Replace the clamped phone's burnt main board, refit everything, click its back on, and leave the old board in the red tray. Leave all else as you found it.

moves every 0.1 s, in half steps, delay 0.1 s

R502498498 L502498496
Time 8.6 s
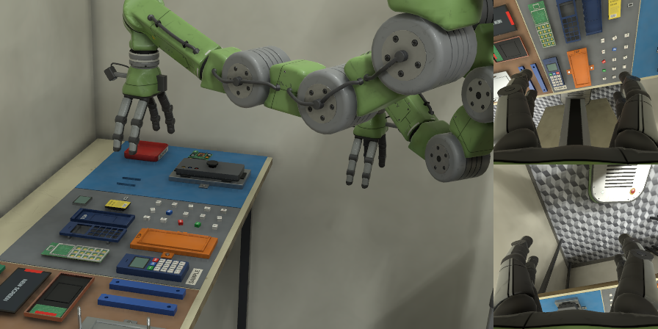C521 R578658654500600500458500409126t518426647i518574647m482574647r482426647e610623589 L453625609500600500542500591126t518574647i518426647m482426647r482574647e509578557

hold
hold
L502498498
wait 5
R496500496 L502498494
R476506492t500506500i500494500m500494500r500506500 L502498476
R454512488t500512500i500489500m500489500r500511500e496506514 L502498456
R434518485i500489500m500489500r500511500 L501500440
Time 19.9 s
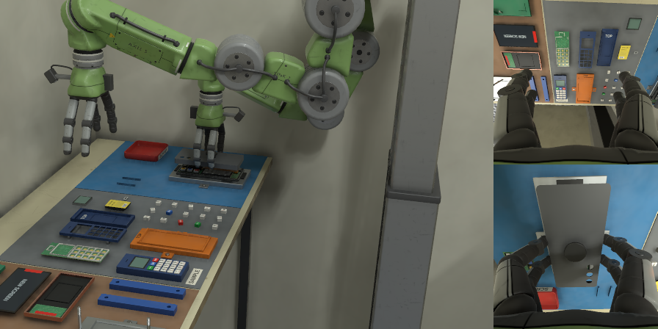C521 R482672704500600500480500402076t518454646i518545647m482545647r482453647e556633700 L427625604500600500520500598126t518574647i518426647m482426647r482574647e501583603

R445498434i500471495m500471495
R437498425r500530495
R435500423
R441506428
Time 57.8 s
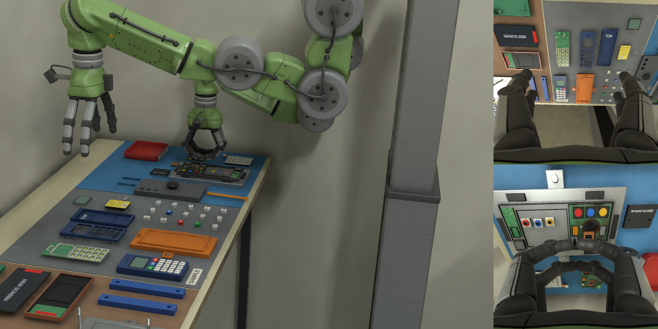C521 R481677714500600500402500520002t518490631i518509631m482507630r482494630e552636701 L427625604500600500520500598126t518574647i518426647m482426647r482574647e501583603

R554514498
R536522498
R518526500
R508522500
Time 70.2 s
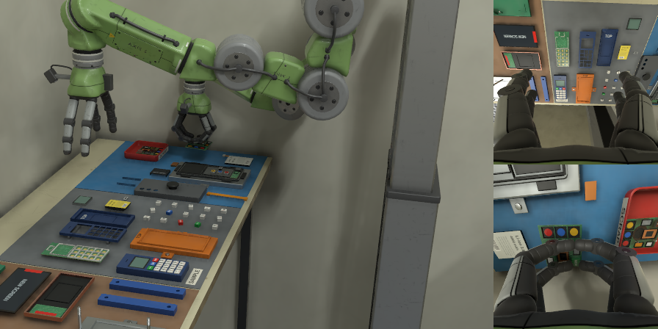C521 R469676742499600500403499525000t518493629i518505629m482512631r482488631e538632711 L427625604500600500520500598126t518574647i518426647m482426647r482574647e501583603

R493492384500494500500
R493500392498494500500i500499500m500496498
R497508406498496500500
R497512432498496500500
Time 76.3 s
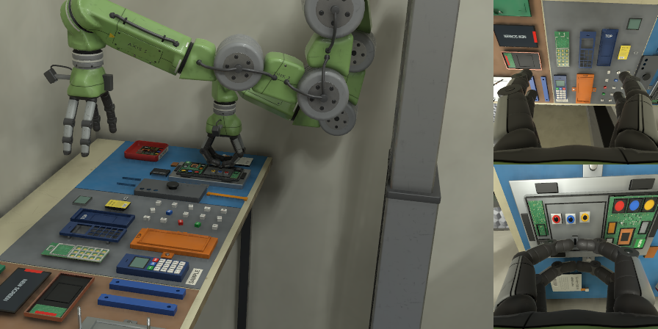C521 R492681714500600500402500521002t518491631i518509631m482507629r482494629e565637699 L427625604500600500520500598126t518574647i518426647m482426647r482574647e501583603

R448478502
R428488505
R420496505500498500500
R426498503
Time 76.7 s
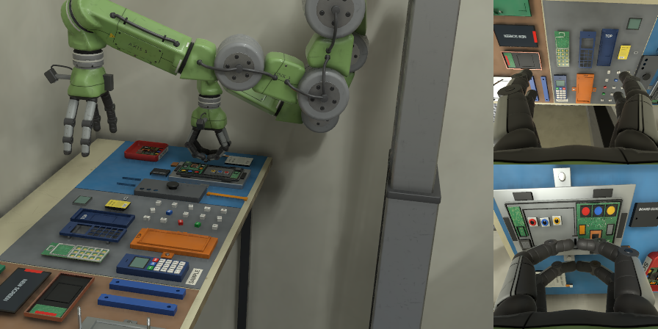C521 R479677715500600500402500520002t518491631i518509631m482507629r482494630e555636701 L427625604500600500520500598126t518574647i518426647m482426647r482574647e501583603

R444500502
R464502500
R482502500
R494500500
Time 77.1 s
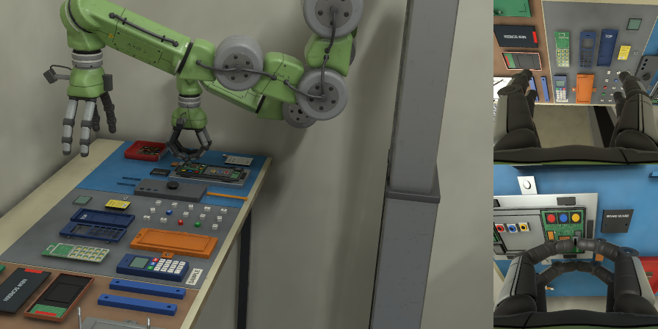C521 R468678715501600500402501520002t518491631i518509631m482507629r482494630e543634703 L426626604500600500520500598126t518574647i518426647m482426647r482574647e501583603

hold
hold
hold
R502506502
R502514502
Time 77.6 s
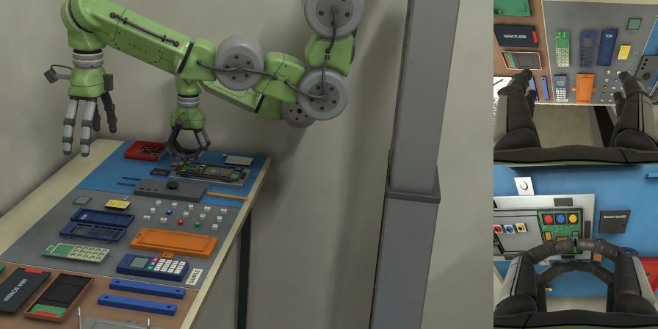C521 R468678715500600500402500520002t518491631i518509631m482507629r482494630e542634703 L427625604500600500520500598126t518574647i518426647m482426647r482574647e501583603

R502514500
R502512500
R504510500
R504508500
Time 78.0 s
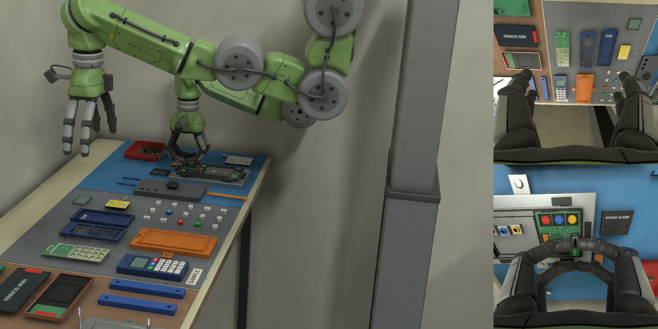C521 R468681715500600500402500520002t518491631i518509631m482507629r482494630e542634703 L427625604500600500520500598126t518574647i518426647m482426647r482574647e501583603

R502504500
hold
hold
Rt500502499i500495498m500498499r500502499
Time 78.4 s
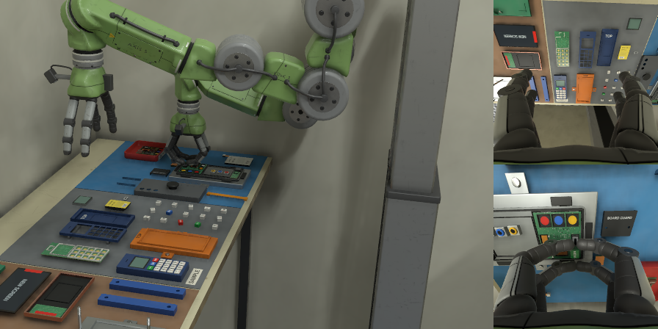C521 R468682715500600500402500520002t518491631i518509631m482507629r482494630e543634703 L427625604500600500520500598126t518574647i518426647m482426647r482574647e501583603

Rt500501500i500498500m500499500r500501500
R502498500t500499500i500501500m500501500r500499500
Rt500499500i500502500
Rt500498500i500503500m500502500r500498500
Rt500495500i500505500m500505500r500494500
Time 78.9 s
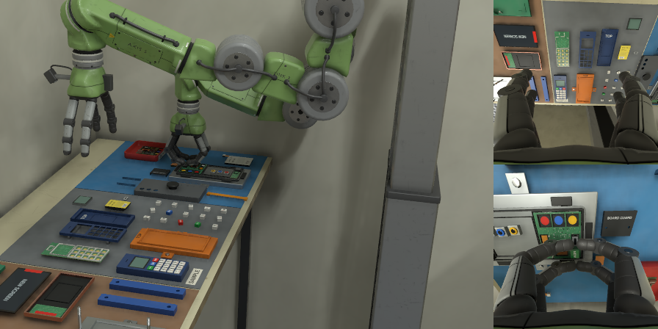C521 R468682715500600500402500520003t518490631i518510631m482508630r482493630e543635703 L427626604500600500520500598126t518574647i518426647m482426647r482574647e501583603

Rt500496500m500506501
hold
R504488500500498500500r500497501
R508476498500490500500
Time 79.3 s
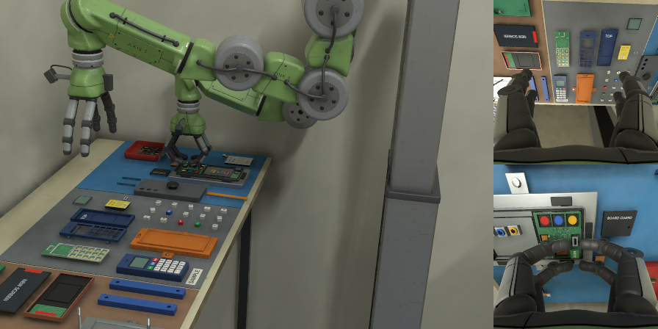C521 R468682715500600500402500520012t518486631i518514631m482513630r482488630e543635703 L427625604500600500520500598126t518574647i518426647m482426647r482574647e501583603

R518474490500474500500i500500499
R526480484500458500500
R534490482500444500500
R536494480500436500500
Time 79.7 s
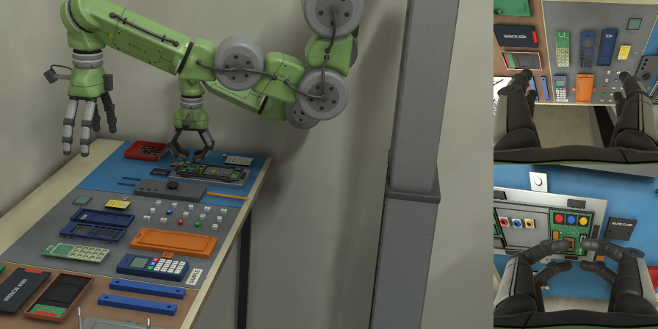C521 R471678713500600500400500503013t518486631i518514631m482514630r482486631e545635702 L426626604500600500520500598126t518574647i518426647m482426647r482574647e501583603

R538496480500428500500
R536498480500424500500
R536500480500420500500
R536500480500420500500
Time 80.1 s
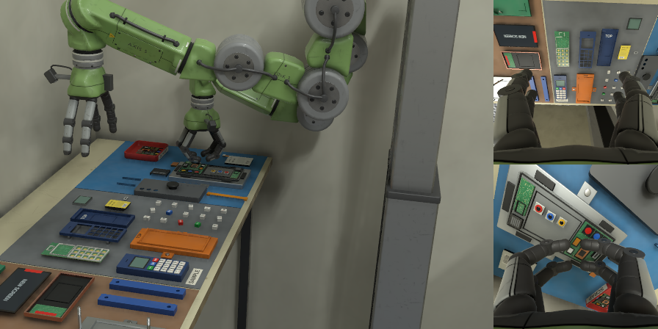C521 R478677709500600500411500454013t518486631i518514630m482514630r482486631e552635701 L427625604500600500520500598126t518574647i518426647m482426647r482574647e501583603

R538500480500422500500
R538502480500426500500
R536504480500434500500
R534506480500442500500
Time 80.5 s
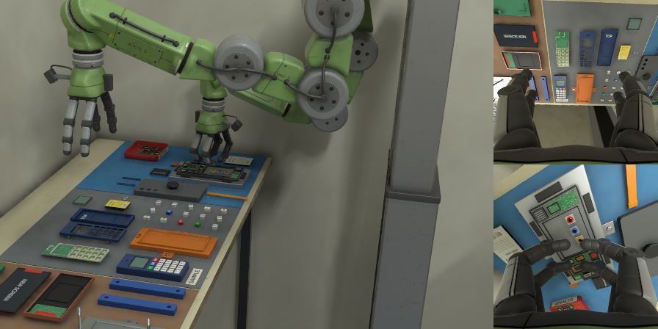C521 R485677705499600500449500414013t518486631i518514630m482514630r482486631e560635699 L427626604500600500520500598126t518574647i518426647m482426647r482574647e501583603

R528514484500456498500
R522522488500470498500
R512524494500486500500
R504520498
